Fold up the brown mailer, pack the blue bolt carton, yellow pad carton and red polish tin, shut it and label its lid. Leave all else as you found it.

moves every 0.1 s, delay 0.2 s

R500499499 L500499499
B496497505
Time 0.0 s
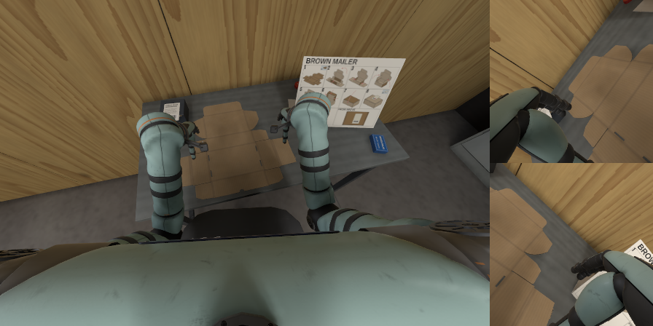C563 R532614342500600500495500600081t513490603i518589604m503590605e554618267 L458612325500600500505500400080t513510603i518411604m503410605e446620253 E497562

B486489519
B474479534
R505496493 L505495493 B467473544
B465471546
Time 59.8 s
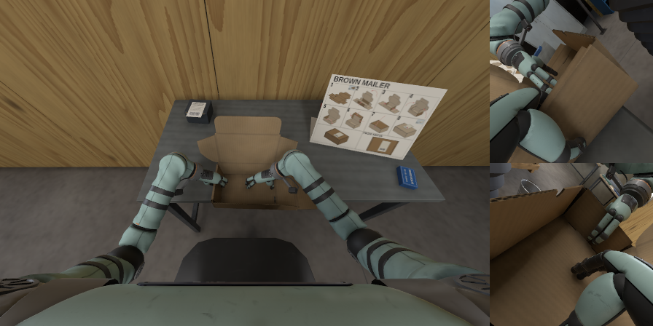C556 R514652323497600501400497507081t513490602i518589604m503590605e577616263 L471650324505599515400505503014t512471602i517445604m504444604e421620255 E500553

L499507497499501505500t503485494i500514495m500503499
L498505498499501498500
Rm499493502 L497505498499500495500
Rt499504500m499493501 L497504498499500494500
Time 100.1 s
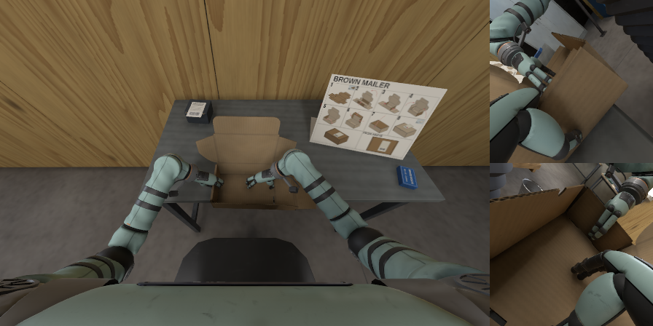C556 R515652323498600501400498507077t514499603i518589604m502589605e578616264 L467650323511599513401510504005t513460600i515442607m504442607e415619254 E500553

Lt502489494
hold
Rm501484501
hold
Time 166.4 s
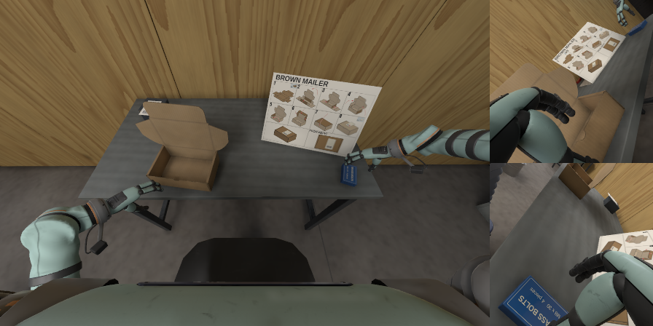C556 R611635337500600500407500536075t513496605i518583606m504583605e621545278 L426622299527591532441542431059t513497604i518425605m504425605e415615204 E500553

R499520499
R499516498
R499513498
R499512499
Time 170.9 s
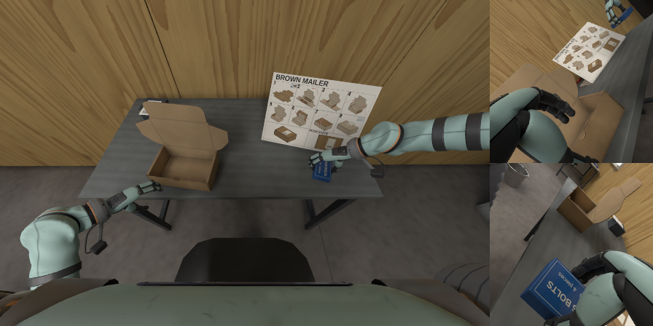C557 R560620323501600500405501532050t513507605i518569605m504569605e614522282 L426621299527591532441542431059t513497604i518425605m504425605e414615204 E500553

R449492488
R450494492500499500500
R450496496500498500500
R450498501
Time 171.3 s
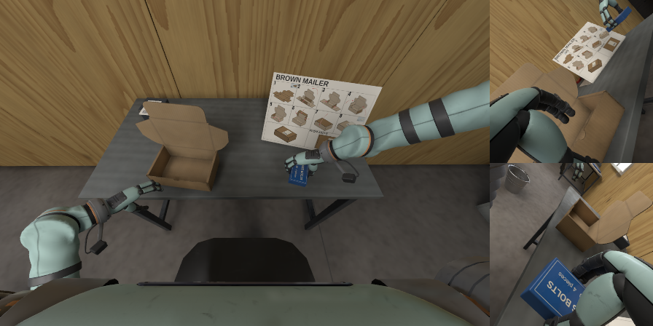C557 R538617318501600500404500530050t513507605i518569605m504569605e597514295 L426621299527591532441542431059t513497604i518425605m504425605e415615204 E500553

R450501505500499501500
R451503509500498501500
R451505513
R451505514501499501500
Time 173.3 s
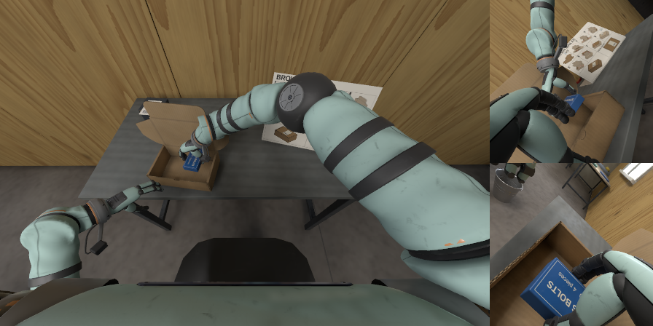C557 R450627339500600500402500521050t513507605i518569605m504569605e523540306 L426621298527591532441542431059t513497604i518425605m504425605e415615204 E500553

R502498500
hold
R502498499t503523497i499485498
hold
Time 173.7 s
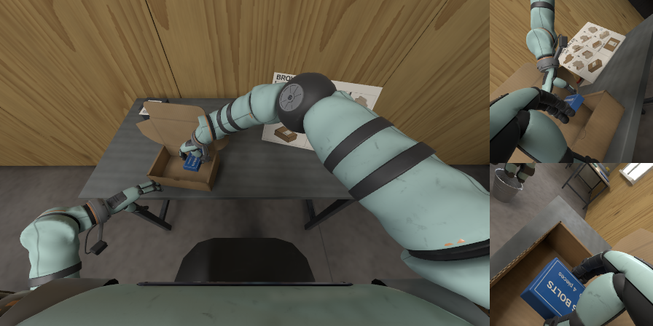C557 R451627340500600500402500521050t513507605i518569605m504569605e524540306 L426622298527591532441542431059t513497604i518425605m504425605e416615204 E500553

hold
R501514499
R501530499e501535500
R501534499e503540498
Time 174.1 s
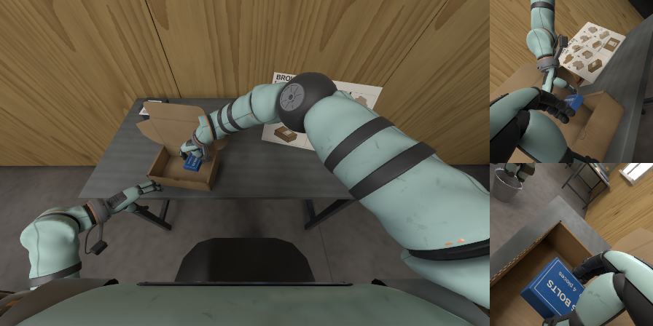C557 R451628340500600500402500521050t514507605i517569605m503569605e523543306 L426621298527591532441542431059t513497604i518425605m504425605e415615204 E500553

R502532499e501539496
R502528498t500523497e500534494
R501524498e498531492
R501518499e497525492
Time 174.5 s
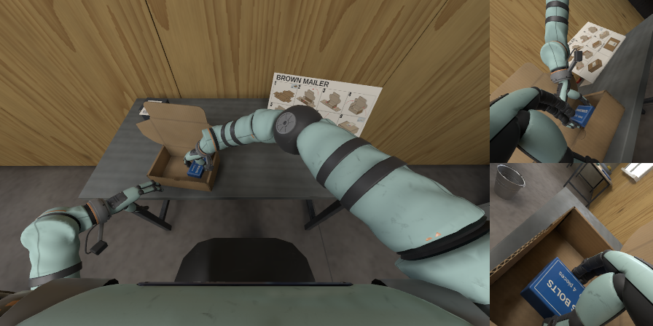C557 R451644339500600500402500521050t515507605i517569605m503569605e524560304 L426622298527591532441542431059t513497604i518425605m504425605e416615204 E500553

R501512499e498519493
R501506499
hold
hold
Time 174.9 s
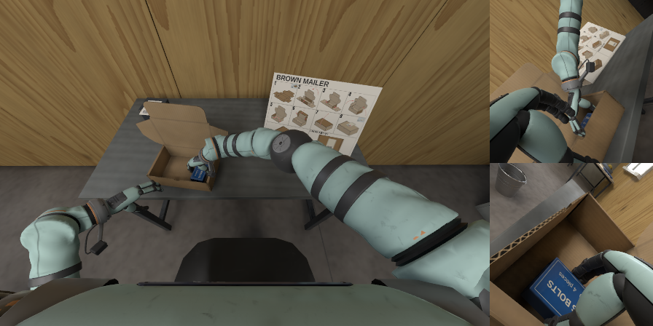C557 R451652339500600500402500521050t514507605i517569605m503569605e524568301 L426622299527591532441542431059t513497604i518425605m504425605e416615204 E500553

Rt500517498i500489498m500495499
Rt500506500i500496500m500498500
Rt500499500i500501500m500501500
Rt500499500i500501500m500501500
Rt500498500i500502500m500502500
Rt500498500i500502500m500503500
Rt500495500i500507500m500507500
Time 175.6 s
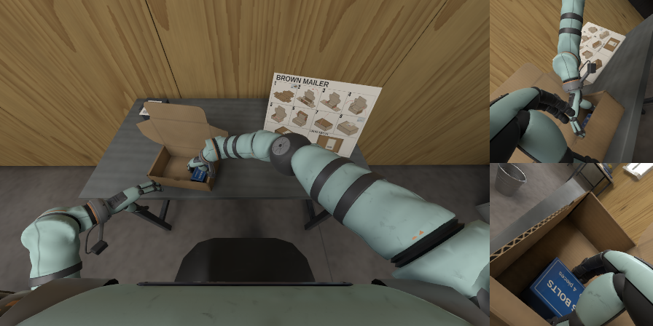C556 R451652340500600500402500521055t514504605i517572605m503571605e524568301 L426622299527591532441542431059t513497604i518425605m504425605e416615204 E500553

Rt499496500i500506500m500508500
Rt499499500i500504500m500507500
Rm500505500
hold
hold
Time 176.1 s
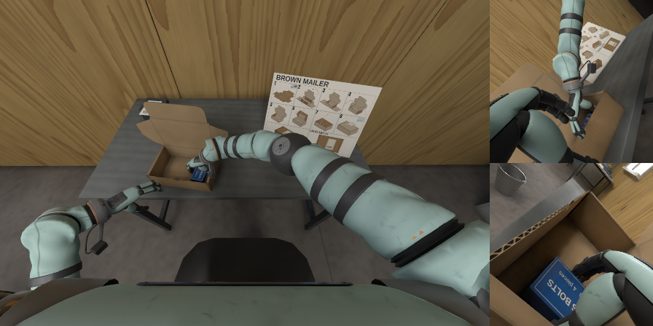C556 R451652340500600500402500521064t513501605i517577605m503579605e524568301 L426622299527591532441542431059t513497604i518425605m504425605e415615204 E500553

R501496499
R501486499
R501473499m500498500e508477512
R501461499m500497500e512469514
R503455498t500496500i500504500m500501500e512461513
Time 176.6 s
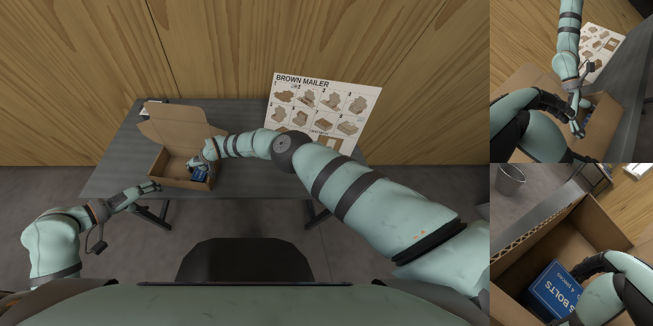C557 R451648340500600500402500521065t513501605i517577605m503580605e526562304 L426622299527591532441542431059t513497604i518425605m504425605e416615204 E500553

R512458495500501501500t500491500i500509500m500508501
R523466491501503502500t500489499i500511499m500511500
R537479485501505503500
R548490481501507504500e513450499
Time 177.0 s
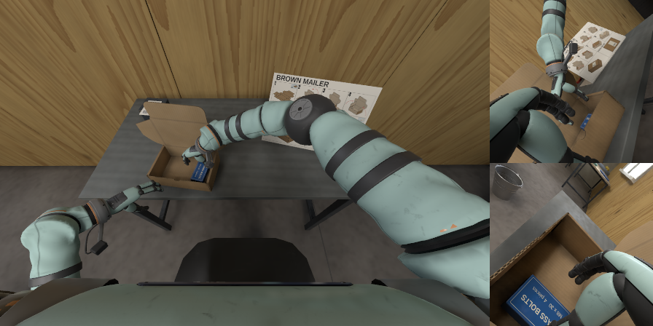C557 R454631339499600502403499522076t513495605i517585605m503584606e532542309 L426622299527591532441542431059t513497604i518425605m504425605e416615204 E500553

R554495481502508505500e518460499
R556496482502509504500e529475502 Le499500502
R556496481502509504500e541487505
R555497481503508504500e552497506
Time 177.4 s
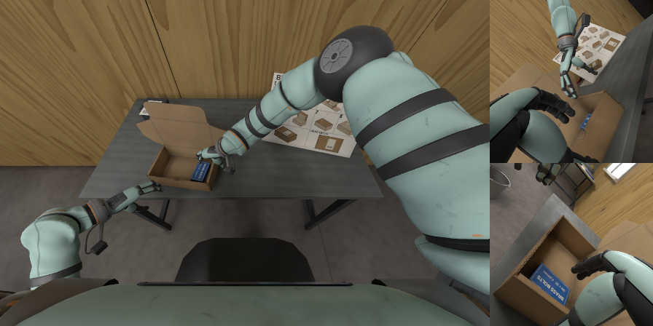C556 R474627331492600506406491533081t513490603i517589604m503589605e541524309 L426622299527591532441542431059t513497604i518425605m504425605e416615204 E500553

R555497481503508504500e561505504
R554497481502508504500e567510499
R554497481502508504500e575518492
R554498481502508504500e579523483
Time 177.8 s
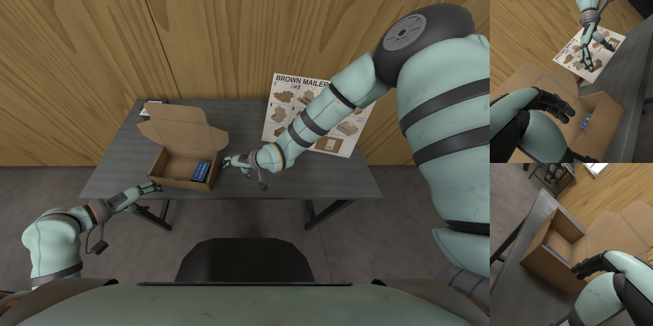C556 R498625323486598511412483544081t513490603i517589604m503589605e567525311 L426622299527591532441542431059t513497604i518425605m504425605e416615204 E500553

R555498480503508505500e579524472
R555498480503508505500e578523460
R554497481502508504500e572520449
R554498481503508504500e562515442
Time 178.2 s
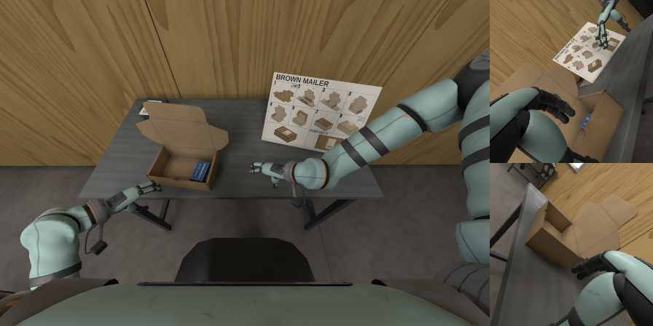C557 R521624315481597517420474554081t513490603i517589604m503589605e601534298 L426622299527591532441542431059t513497604i518425605m504425605e415615204 E500553

R554497481503508504500
R554498481502508505500
R554498481503508505500
R554498480503509504500e521490438
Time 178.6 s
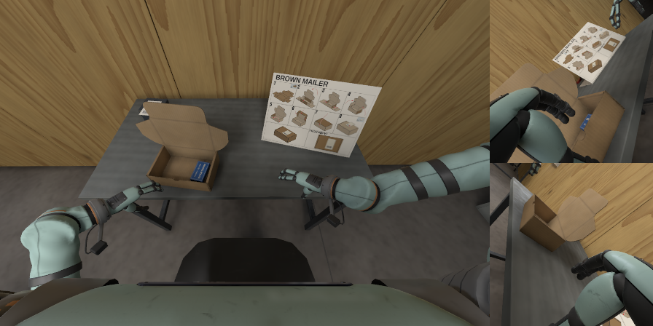C556 R544622308477594524429467562081t513490603i517589604m503589605e625538271 L426622299527591532441542431059t513497604i518425605m504425605e415615204 E500553

R553497481503509504500
R549498482502507504500
R531499488501504502500
hold
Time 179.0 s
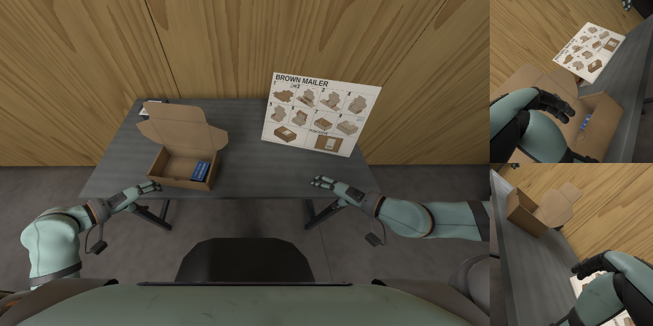C556 R567621300474591532440459568081t513490603i517589604m503589605e631532246 L426621299527591532441542431059t513497604i518425605m504425605e415615204 E500553

hold
R500500501499500500500
R500499500
hold
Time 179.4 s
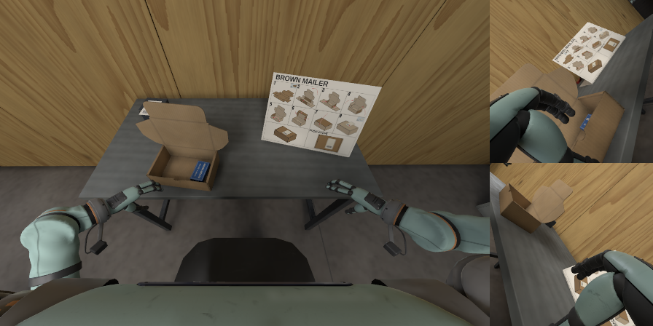C556 R572621298473591533442458570081t513490603i517589604m503589605e631531244 L426621299527591532441542431059t513497604i518425605m504425605e415615204 E500553

hold
hold
R499499500
R498499500
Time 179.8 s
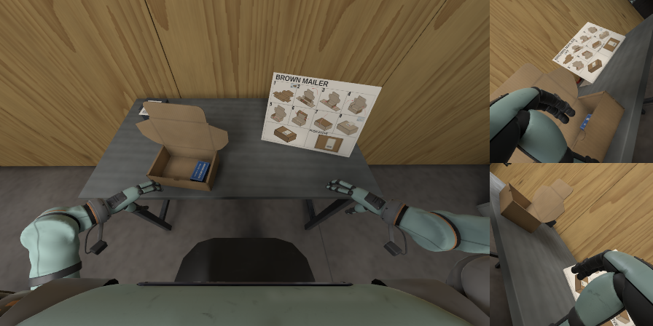C556 R572621298473591532442458570081t513490603i517589604m503589605e631531244 L426621299527591532441542431059t513497604i518425605m504425605e415615204 E500553

hold
hold
hold
E492500
E470500
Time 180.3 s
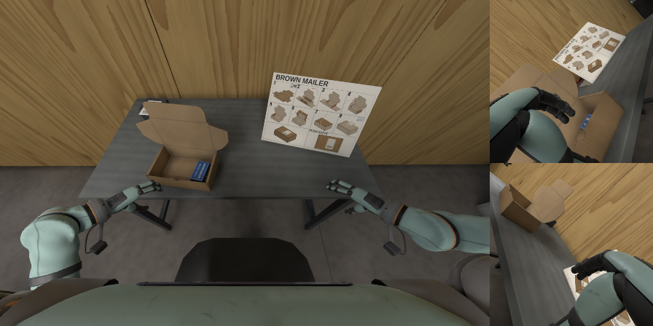C556 R572621298473591532442458570081t513490603i517589604m503589605e631531244 L426621299527591532441542431059t513497604i518425605m504425605e415615204 E500553

E437500
E404500
E380500
E370500
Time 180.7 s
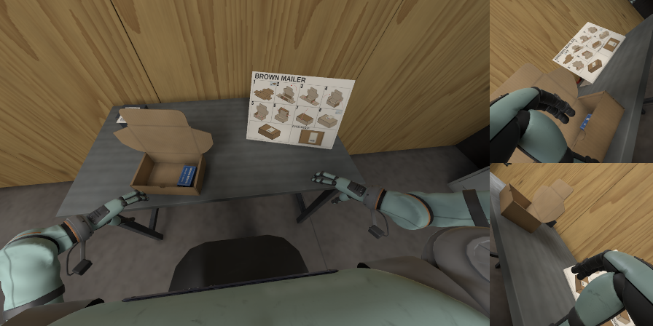C556 R555621312467591526428458555081t513490603i517589604m503589605e625531273 L413621281519591537458542419059t513497604i518425605m504425605e423615186 E487553

E376500
E396500
E428500
hold
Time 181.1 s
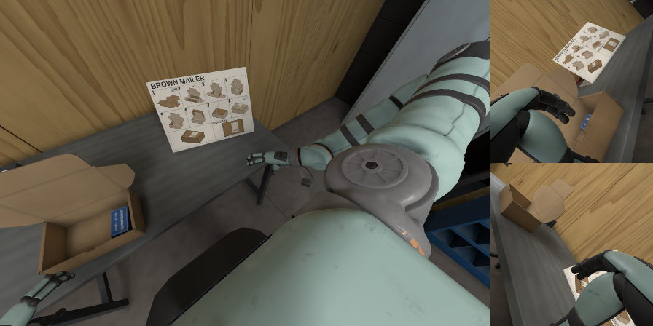C555 R506622330458591505410458510081t513490603i517589604m503589605e585532333 L399622230498591542506542409059t513497604i518425605m504425605e457615154 E456553

hold
hold
hold
hold
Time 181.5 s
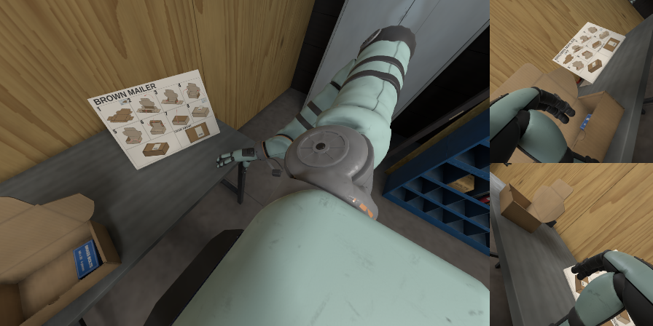C555 R492622330458591499409458498081t513490603i517589604m503589605e571532344 L401622216492591541518542411059t513497604i518425605m504425605e468615149 E448553

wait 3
R497498500501500501500
R491498500503499502500
R484499500504499502500
R478499500506499503500e489512509
R473498499507499505500e488516510
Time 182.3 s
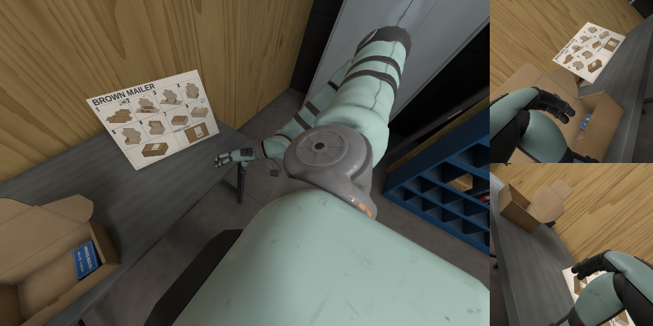C555 R489622331456590501410456496081t513490603i517589604m503589605e568534346 L401622216492591541518542411059t513497604i518425605m504425605e468615149 E448553

R469499498508500505500e485521511
R465499496508502505500e484527511 Le500500500
R463500493508503505500e483534509
R462500492508504503500e485539506
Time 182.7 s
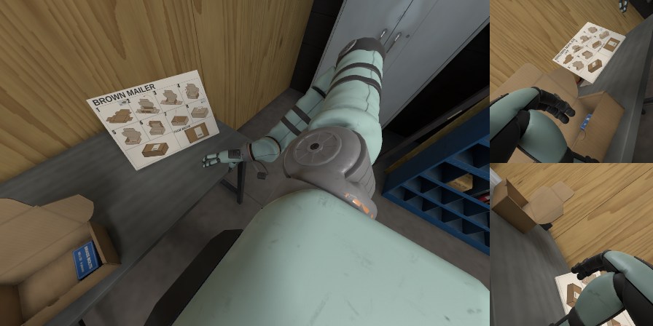C555 R476622331450586511413451491081t513490603i517589604m503589605e562543350 L401622216492591541518542411059t513497604i518425605m504425605e468615149 E448553

R464501491507506501500e488545502
R468501490505508499500e491549497
R474502490503509496500e495553491
R481503492500508493500e500554484
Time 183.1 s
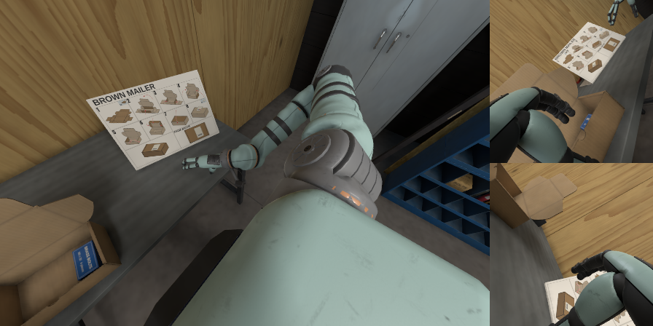C555 R460623328449583523414450492081t513490603i517589604m503589605e556562351 L401622216492591541518542411059t513497604i518425605m504425605e468615149 E448553

R489504493497507490500e506556476
R497504495495505488500e511555469
R506504497492502488500e516551462
R514503499490499490500e520546456
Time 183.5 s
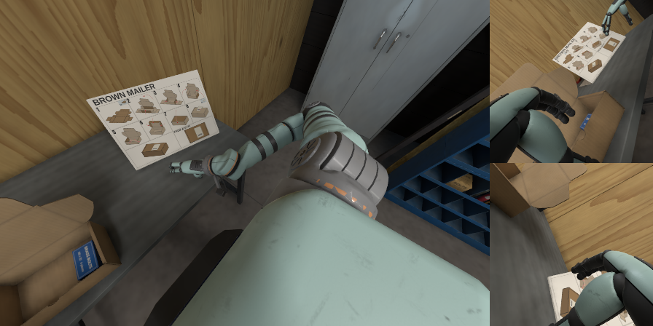C555 R453625325463589526408461503081t513490603i517589604m503589605e558586342 L401622216492591541518542411059t513497604i518425605m504425605e468615149 E448553

R521501501490496493500e522540452
R527499503490495496500e522533449
R531498505490494499500e522526448
R534496507492494503500e521520448
